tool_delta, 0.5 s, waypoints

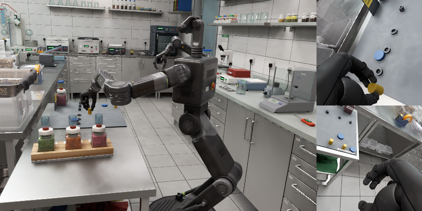R 27 282 2102, 0 100 0, -97 0 24, 30, tips 15 25 125, 24 69 126, 6 69 125, -10 40 66, -21 39 60. L -374 463 1571, 0 100 0, 88 0 -48, 14, tips 15 -31 125, 24 -60 126, 7 -60 126, -10 -41 61, -22 -40 55. Base. Camera 585, 1 26 96, 100 -5 0

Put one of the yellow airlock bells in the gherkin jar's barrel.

R500500500500500500501t500500500i500500500m500500500r500501499l500500500 L327545429499500486486t500493498i500503499m500503499r500500500l500500500 B500500500
